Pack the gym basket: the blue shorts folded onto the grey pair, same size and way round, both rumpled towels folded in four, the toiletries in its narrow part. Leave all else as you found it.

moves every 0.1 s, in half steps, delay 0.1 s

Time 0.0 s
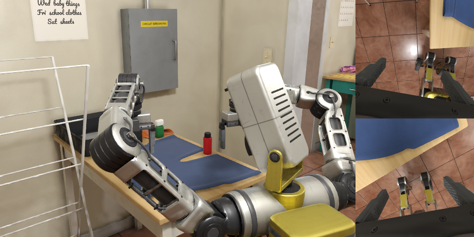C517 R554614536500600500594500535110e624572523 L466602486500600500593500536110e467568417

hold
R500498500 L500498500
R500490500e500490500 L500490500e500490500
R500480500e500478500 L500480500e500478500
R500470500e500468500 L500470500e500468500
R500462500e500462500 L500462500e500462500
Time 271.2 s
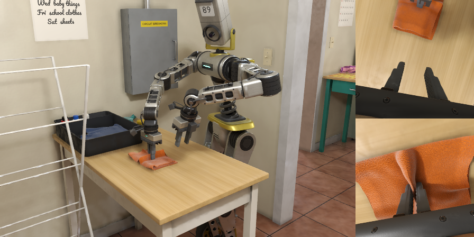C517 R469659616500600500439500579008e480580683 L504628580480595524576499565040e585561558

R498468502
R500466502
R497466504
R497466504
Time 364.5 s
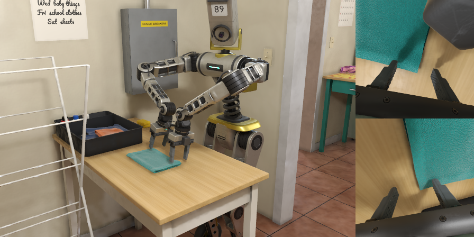C517 R473655644474594522421492440068e458568687 L500655601488599501579509561068e555561565

R495468481495528483500 L508462487508502489500
R495470481494528485497 L510464487507500491512
R495480479493530491500 L513470484507498497500
R497490477492532497500 L516476478506498501500
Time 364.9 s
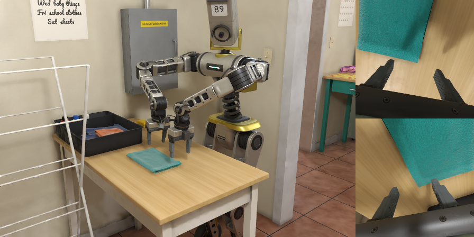C517 R472648640490597522409500458065e456567690 L502647598494600507580500561080e559557563

R497496477492532499500 L514478478506500503500
R497496477492532501500 L514478478506498503500
R498496475492532501500e503500492 L516478478505498505500
R498496475492532499500e503498492 L516478478505498505500
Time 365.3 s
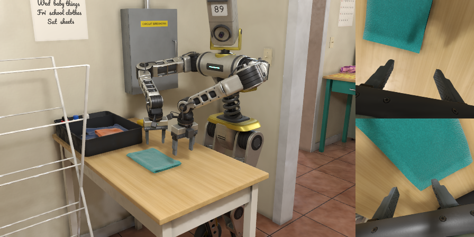C517 R472647635495598518402498482065e456568690 L506642593492599511579500562080e567555560

R495496477492532499500 L516478478505498505500
R495496477492532501500 L514478478506498503500
R496494475492532501500 L514478478506500503500
R496494475492532499500 L514478478505500505500
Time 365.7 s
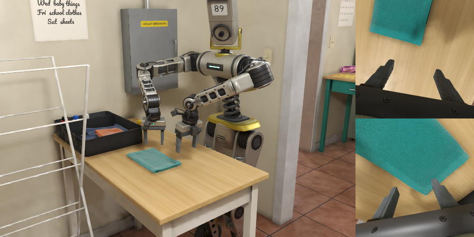C517 R471646629499599513400498507065e457568689 L509637588488598515578500563080e576553558

R495496477492534499500 L516478478505498505500
R497496477492534501500 L515478480506498503500
R499504478494532501500 L513480482506498503500
R499510478496532501500 L509484483506500503500
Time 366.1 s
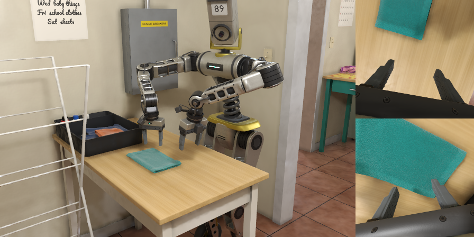C517 R470645624502600507405500532065e457569689 L512632584485597519577500563080e585553556

R499514480498532502500e506502487 L506486485503500505500
R499514480497532504500 L506488487503498505500e518496501
R501512480497532504500 L508488487504498503500
R499512482495532503500 L508486485504498503500
